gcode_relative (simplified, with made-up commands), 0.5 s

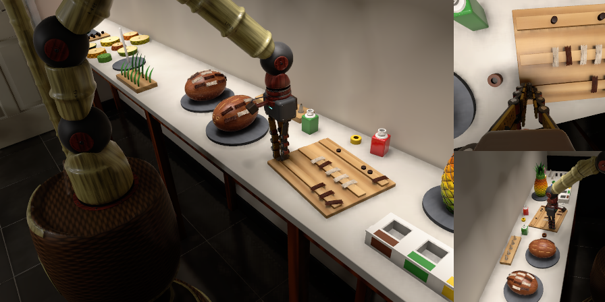R 519 -151 889, 1 -4 -100, -2 -100 4, 11. Base. Camera 48 -921 1510, 30 77 -55, 90 -43 -11

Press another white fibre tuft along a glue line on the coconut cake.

G91 G1 X-1.3 Y11.4 Z27.0 A0.8 B0.0 C0.7 S8.3
